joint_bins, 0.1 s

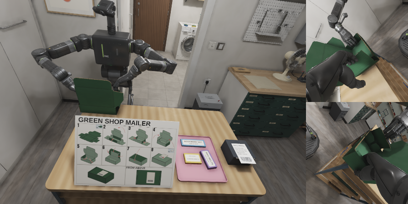R joints 78 47 -80 97 103 -58 -60, 488 -124 884, 22 3 -97, -14 99 0, 4, tips 15 49 122, 21 70 124, 4 68 124, -12 68 120, -27 74 109. L joints 79 50 -63 103 100 -72 -46, 480 151 986, 22 0 -97, 2 100 1, 69, tips 15 -4 124, 21 -88 126, 4 -89 125, -13 -89 122, -28 -92 108. Torso joints 263. Base. Camera 1321 270 1564, -79 8 -61, 2 99 10

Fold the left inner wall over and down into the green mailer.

128 128 128 128 128 128 128 0 128 128 128 128 128 128 128 128 128 128 128 128 128 128 128 129 124 123 128 125 133 132 153 128 121 128 128 132 128 128 131 128 128 131 128 127 130 128 128 128 128 128
